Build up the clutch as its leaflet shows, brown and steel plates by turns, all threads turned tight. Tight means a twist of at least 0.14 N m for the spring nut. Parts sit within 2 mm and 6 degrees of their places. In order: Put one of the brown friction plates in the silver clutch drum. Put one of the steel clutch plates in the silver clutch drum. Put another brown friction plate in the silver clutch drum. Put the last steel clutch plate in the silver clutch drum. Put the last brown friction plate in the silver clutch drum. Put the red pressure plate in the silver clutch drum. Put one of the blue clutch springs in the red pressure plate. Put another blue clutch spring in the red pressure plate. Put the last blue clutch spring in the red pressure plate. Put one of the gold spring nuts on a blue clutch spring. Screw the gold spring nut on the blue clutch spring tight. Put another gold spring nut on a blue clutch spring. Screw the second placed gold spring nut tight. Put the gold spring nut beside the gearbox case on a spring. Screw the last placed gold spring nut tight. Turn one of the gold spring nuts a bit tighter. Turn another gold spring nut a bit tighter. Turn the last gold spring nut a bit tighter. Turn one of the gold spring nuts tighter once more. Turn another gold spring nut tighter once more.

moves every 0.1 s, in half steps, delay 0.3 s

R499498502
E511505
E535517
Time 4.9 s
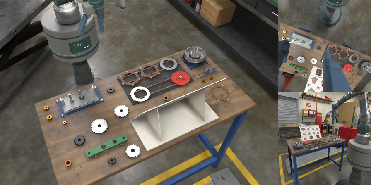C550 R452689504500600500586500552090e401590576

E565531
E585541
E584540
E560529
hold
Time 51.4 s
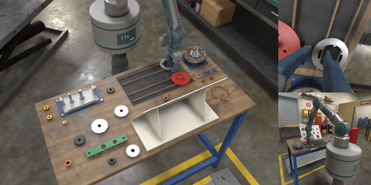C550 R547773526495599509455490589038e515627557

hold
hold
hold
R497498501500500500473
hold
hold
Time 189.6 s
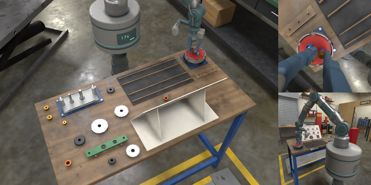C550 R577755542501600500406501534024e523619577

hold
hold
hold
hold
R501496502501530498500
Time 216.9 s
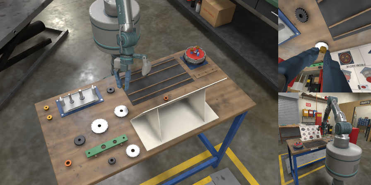C550 R485746459495590456597494478018e474617547

R615500574495464492500
R613500575492464492500
R615502578492464492500
R614502581491464493500
R614502582489464494500
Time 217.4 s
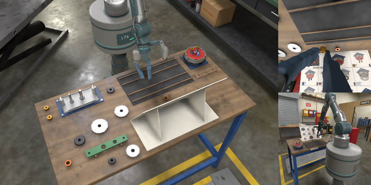C550 R515745477516588456599488511018e483611556

R610502582489464496500
R608500581489464495500
R607498583489464494500
R606498584487464495500
R605498584487464496500
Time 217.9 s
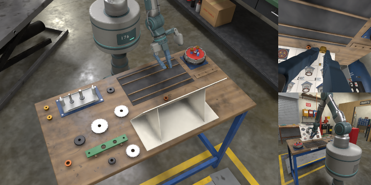C550 R544746497534583456589487544018e494609564

R604498583485466494500
R603496584483466493500
R600496583481466495500
R595496580480468495500
R575496564483476494500
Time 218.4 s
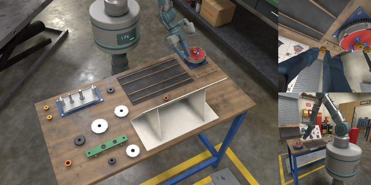C550 R572745519551576459570491571018e507610573

R551496544488484494500
R527496522495490496500
R507498507
R498498501
hold
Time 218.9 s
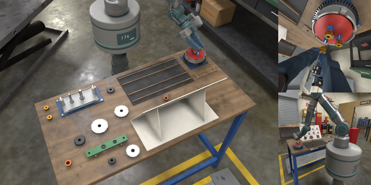C550 R592745536562568461553501585018e519613581

hold
hold
hold
R495498499
hold
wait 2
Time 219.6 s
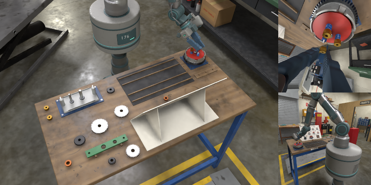C550 R593745536563568461552500585018e519614581

R497498499
R497502499
R496506498
R496508498503500501500
R496508498
R496508498
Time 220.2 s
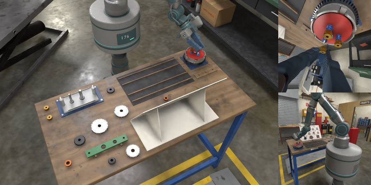C550 R592745536563568461552500585018e520614580

R497508499
R497508499
R497508499
R497506499
R497494499
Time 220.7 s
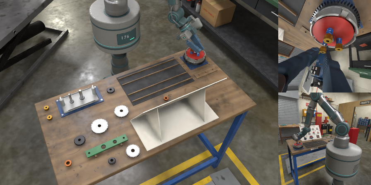C550 R592748535562568462552499585018e521616579

hold
hold
hold
hold
hold
